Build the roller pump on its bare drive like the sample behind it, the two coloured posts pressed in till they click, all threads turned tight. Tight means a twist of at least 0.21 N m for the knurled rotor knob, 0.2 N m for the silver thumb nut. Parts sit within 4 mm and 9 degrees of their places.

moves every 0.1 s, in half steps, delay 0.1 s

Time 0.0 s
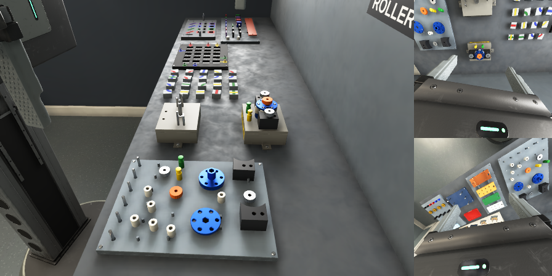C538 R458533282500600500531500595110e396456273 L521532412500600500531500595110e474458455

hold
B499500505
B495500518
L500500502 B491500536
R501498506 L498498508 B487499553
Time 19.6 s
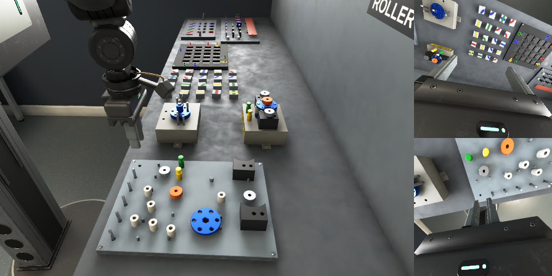C538 R459593360500600501495501400017e456486312 L496532467500600500496500600110e438458491

R487552475e505564473
R495530493e505534495
hold
hold
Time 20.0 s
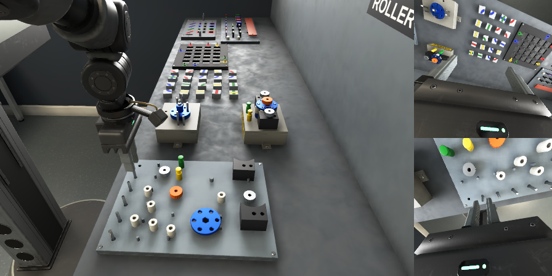C538 R457602355500600500495500400017e457498304 L497532467500600500496500600110e438458491

hold
hold
R500504498
R500508498
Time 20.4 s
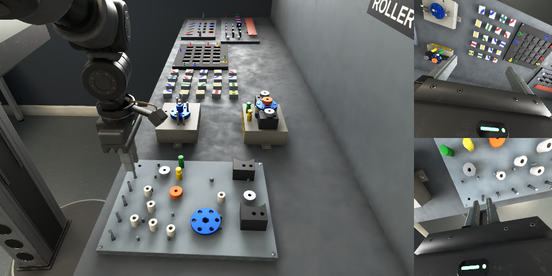C538 R457602355500600500495500400017e457498305 L497532467500600500496500600110e438458491

R500514500
R500518500
R500520500
R500518500
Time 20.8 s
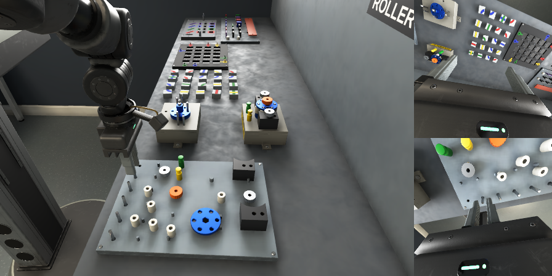C538 R457605355500600500495500400017e457501305 L497532467500600500496500600110e438458491

R500512500
hold
hold
R500500500500500500483
hold
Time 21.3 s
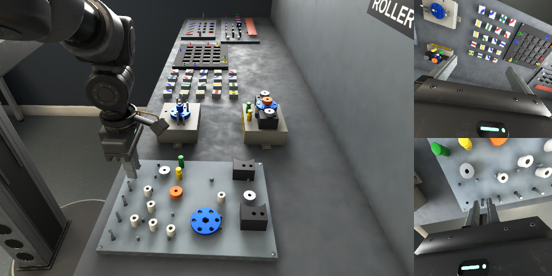C538 R457607355500600500495500400017e458503305 L497532467500600500496500600110e438458491

hold
hold
hold
hold
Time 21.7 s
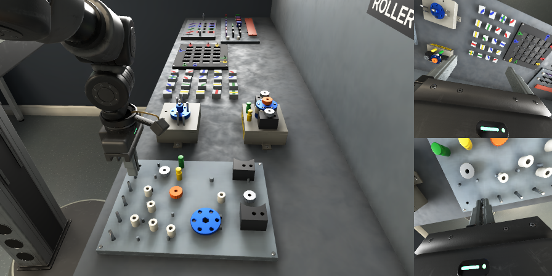C538 R457607355500600500495500400004e458503305 L497532467500600500496500600110e438458491

R500480500
R501460504
R509438528
R516432554
R525440582
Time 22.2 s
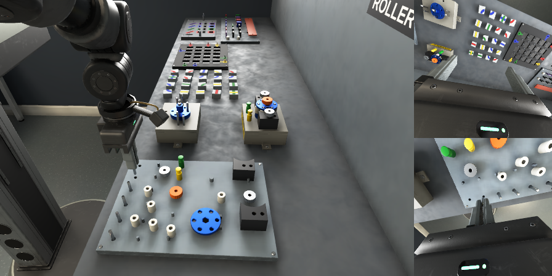C538 R457601357500600501495501400004e457498305 L497532467500600500496500600110e438458491

R532452600e517460593
R536468609
R538478611
R537488613
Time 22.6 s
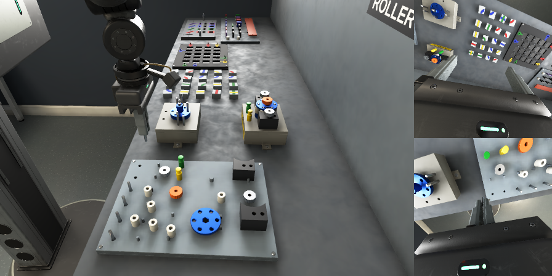C538 R462592372500600500495500400004e460490322 L497532467500600500496500600110e438458491

R537494613
R536502609
R531506602e499510598
R524514578
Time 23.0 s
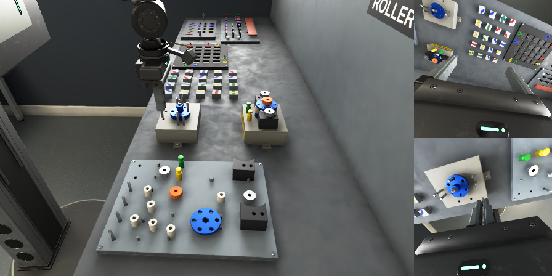C538 R469589394499600500495500400004e462491343 L497532467500600500496500600110e438458491

R516516552
R508514524
hold
hold
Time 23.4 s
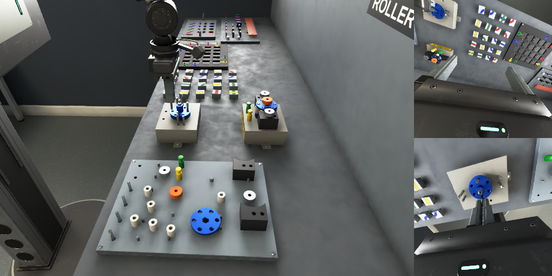C538 R474592408500600500495500400004e462494355 L497532467500600500496500600110e437458491

R500500498
hold
R500504500
R500510500
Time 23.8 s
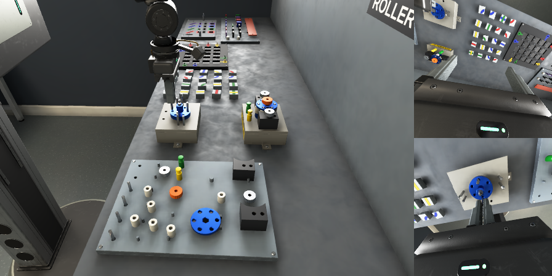C538 R474592408500600500495500400004e462494355 L497532467500600500496500600110e438458491

R500514500
R500516500
R500514500
hold
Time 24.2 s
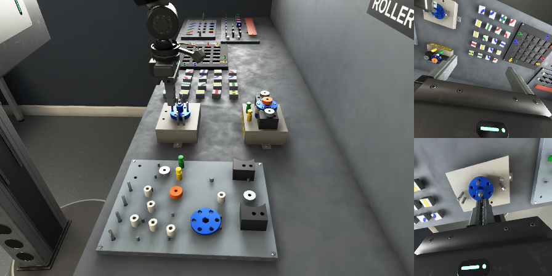C538 R474595408500600500495500400004e462496355 L497532467500600500496500600110e437458491

hold
hold
hold
R500500500500500500510
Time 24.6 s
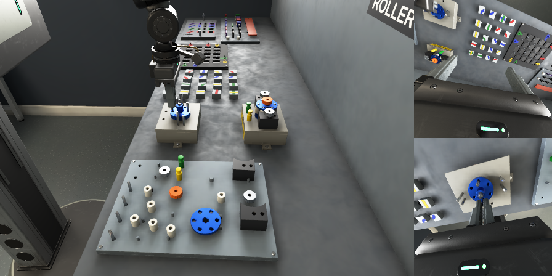C538 R474596408500600500495500400004e462497355 L496532467500600500496500600110e438458491

R500500500500500500507
hold
hold
hold
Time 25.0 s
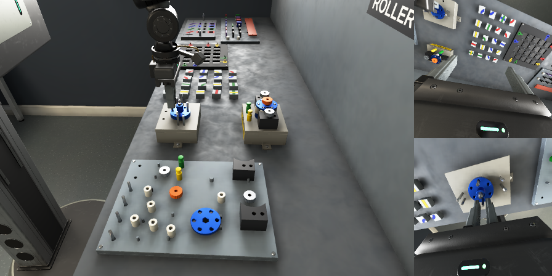C538 R474596408500600500495500400011e462497355 L497532467500600500496500600110e438458491

hold
hold
hold
hold
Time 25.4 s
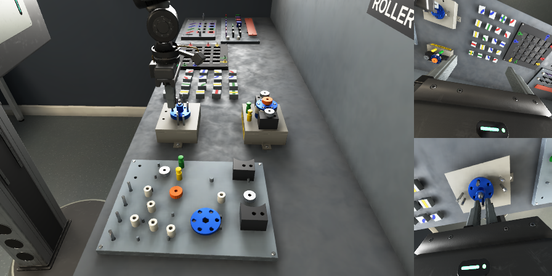C538 R474596408500600500495500400011e462497355 L497532467500600500496500600110e438458491

hold
hold
R500482500
R498460498
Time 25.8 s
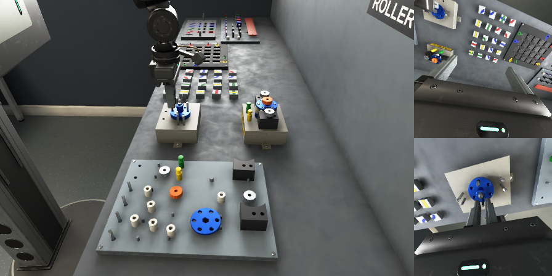C538 R474596408500600500495500400011e462497355 L497532467500600500496500600110e437458491

R497430493500506500500
R494418480500512500500
R484436446500516500500
R474468412500518500506
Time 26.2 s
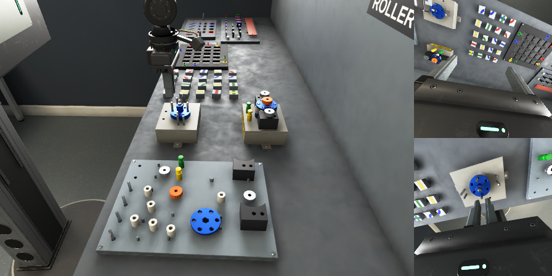C538 R474585407500600500491500400011e461489352 L497532467500600500496500600110e438458491

R468494392500518500500e495482397
R469504386500520502500
R467510388500522502500
R466516390500522502500
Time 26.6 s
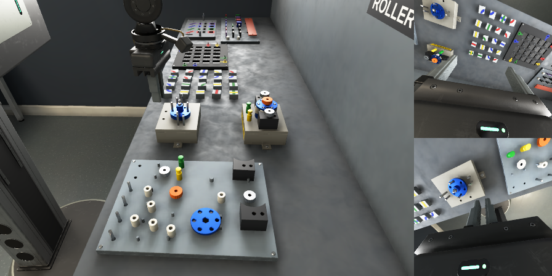C538 R468581388501600501479501402011e460485333 L497532467500600500496500600110e438458491

R466522390498522500500
R468530392498522500500
R470538392500522500500e474526403
R471548397500522502500
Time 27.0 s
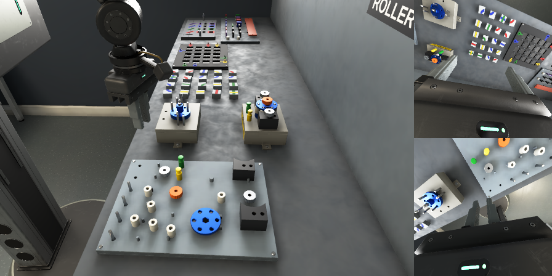C538 R462585367501600500464500407017e457488312 L497532467500600500496500600110e438458491

R475558410500520502500
R477566428500518500500
R485560452498518500500
R492548476498516500500
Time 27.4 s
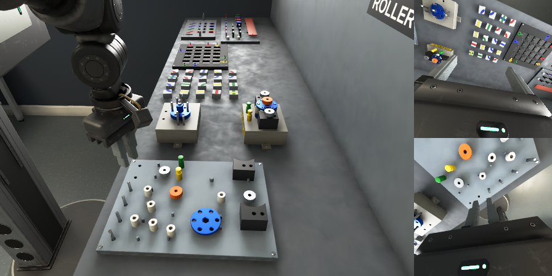C538 R458594350500600500453500412017e452497295 L496532467500600500496500600110e438458491

R498528491
R498512500500504500500
R500500500
hold
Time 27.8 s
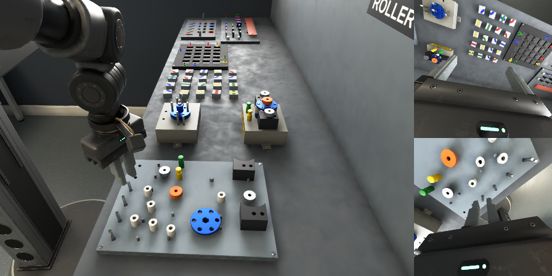C538 R456602345500600500445500416017e452502293 L497532467500600500496500600110e438458491

hold
hold
R502504502
R502508502
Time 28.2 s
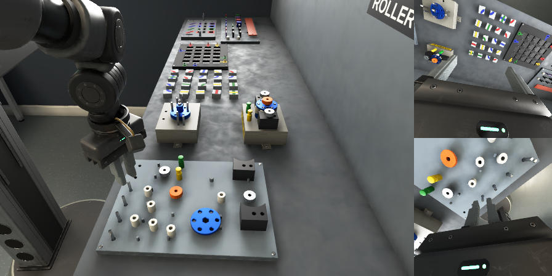C538 R456602345500600500445500416017e452502293 L497532467500600500496500600110e438458491

R500514500
R500518500
R500522500
R500520500
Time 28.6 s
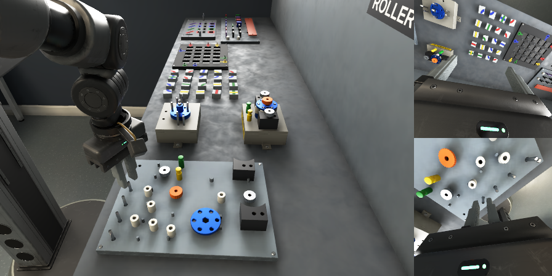C538 R456605345500600500445500416017e452504294 L497532467500600500496500600110e438458491

hold
R498504500
hold
R500500500500500500483
R500500500
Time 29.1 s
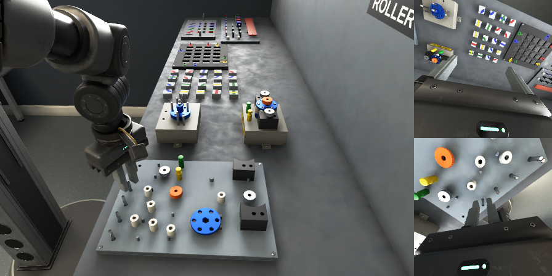C538 R456607345500600500445500416017e453506294 L497532467500600500496500600110e438458491

hold
hold
hold
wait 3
R500482500500506500500e498480502
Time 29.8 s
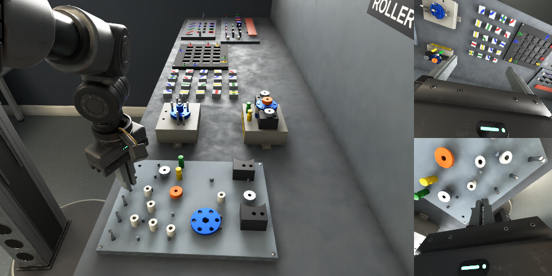C538 R456607345500600500445500416005e453506294 L497532467500600500496500600110e438458491

R501462504500512500500
R507438518500516500500
R515426538500518500500
R527426560500520500500
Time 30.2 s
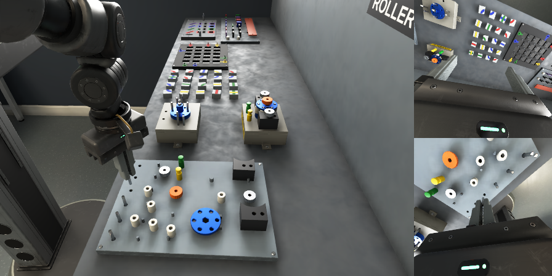C538 R457599347500600500439500421005e452501294 L497532467500600500496500600110e438458491

R535434580500520500500
R541448592500520500500e526460587
R545458596500522500500e525466592
R546466601500522500500
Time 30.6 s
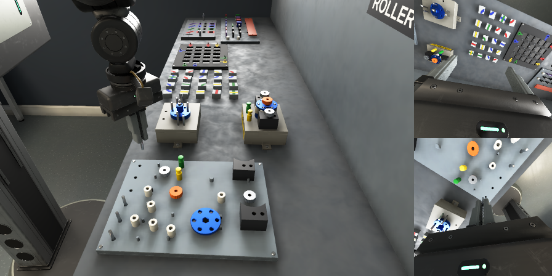C538 R464587363500600500428500430005e456491307 L497532467500600500496500600110e438458491

R544474600500522500500
R545480602500520500500
R545486604502520500500
R547492605500520498500
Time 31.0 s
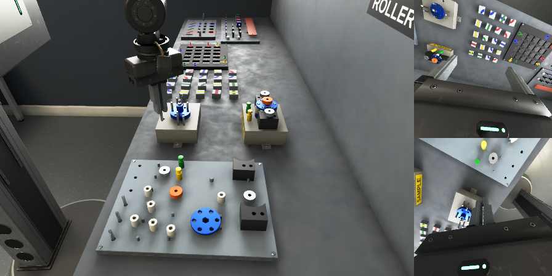C538 R473582383499600500419499441005e460488326 L496532467500600500496500600110e438458491

R546500601500520498500e507508601
R537524583500518498500
R525548558500514498500
R513558529500510500500
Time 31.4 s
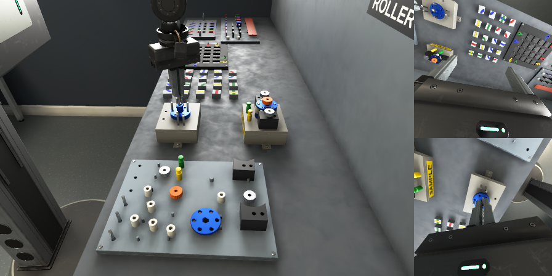C538 R481584401500600500412500452005e462490345 L496532467500600500496500600110e438458491

R507548507
R500528498
R498512498
hold
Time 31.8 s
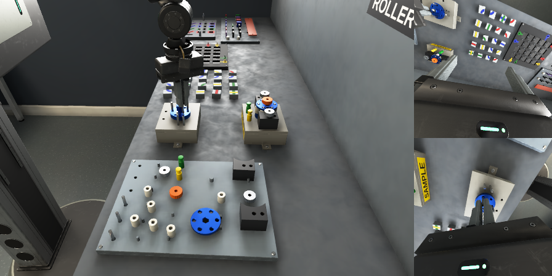C538 R482592403500600500411499455005e463498351 L497532467500600500496500600110e438458491

hold
hold
R500506500
R500512500
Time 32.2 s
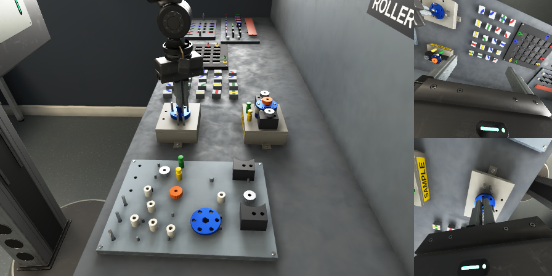C538 R482592403500600500411500455005e463498350 L497532467500600500496500600110e438458491

R500518500
R500516500
R498512500
hold
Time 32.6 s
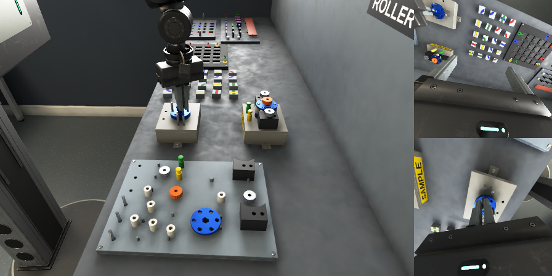C538 R482596403500600500411500455005e464500351 L497532467500600500496500600110e438458491

hold
hold
hold
hold
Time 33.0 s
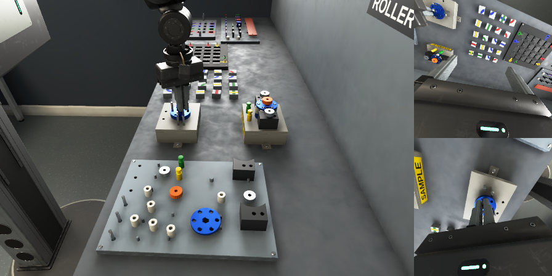C538 R482596403500600500411500455005e464500351 L497532467500600500496500600110e438458491

hold
R500500500500500500510
R500500500500500500507
hold
